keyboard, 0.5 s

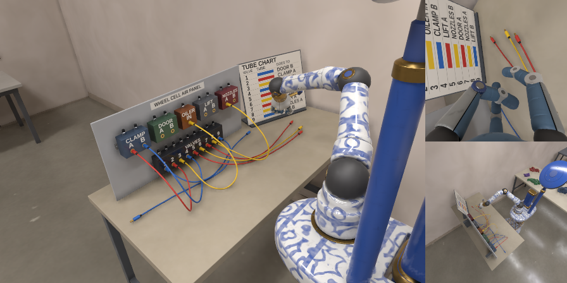R 290 630 1315, 24 73 64, -26 68 -68, 31, tips 0 28 102, 18 10 147, -18 11 146. Base. Camera 814, -5 51 86, 100 9 0

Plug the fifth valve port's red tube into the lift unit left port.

> d51 f76 w8 i2 e20 l1
